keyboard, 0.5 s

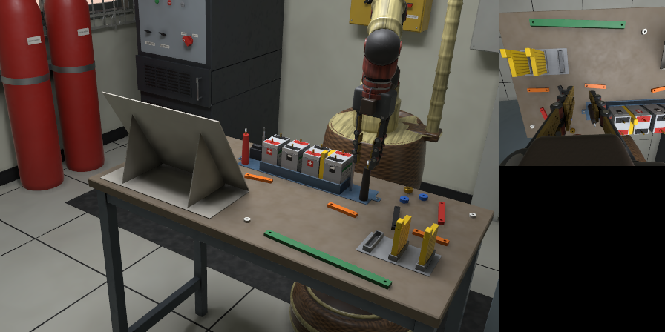R 305 520 1187, -2 100 1, -83 -2 56, 33. Base. Camera 713, 1 42 91, 100 -2 0

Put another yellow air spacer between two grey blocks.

> d44 f2 s122
